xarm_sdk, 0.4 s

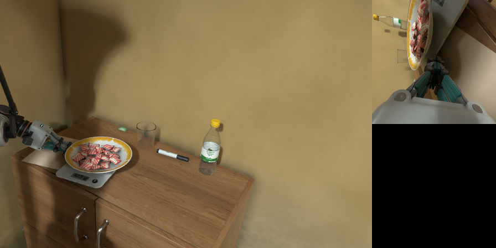R 675 -234 24, -16 -86 -48, 8 48 -87, 0. Camera -305 -297 659, 83 -32 -46, -30 -95 12
arm.set_servo_cartesian([675.1, -234.4, 23.9, -119.0, -0.4, 169.8])
arm.set_gripper_position(0)

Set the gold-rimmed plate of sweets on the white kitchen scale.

arm.set_servo_cartesian([676.2, -232.1, 21.6, -119.0, -0.3, 169.9])
